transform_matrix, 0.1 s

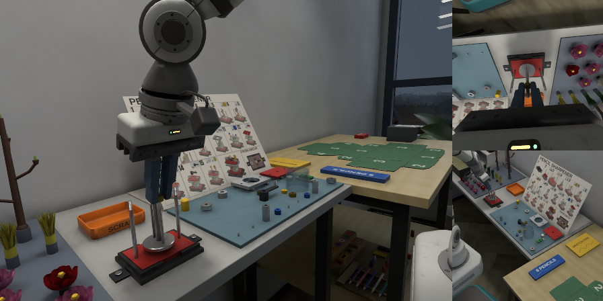R 490 210 114, 31 -6 -95, 17 98 -1, 12. Camera 184 458 245, 57 -80 -19, -82 -58 -5
matrix: -0.935 0.175 0.309 0.490 0.164 0.985 -0.061 0.210 -0.315 -0.006 -0.949 0.114; gripper: 0.012

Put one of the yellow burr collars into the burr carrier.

matrix: -0.935 0.174 0.310 0.490 0.164 0.985 -0.060 0.209 -0.315 -0.005 -0.949 0.108; gripper: 0.000
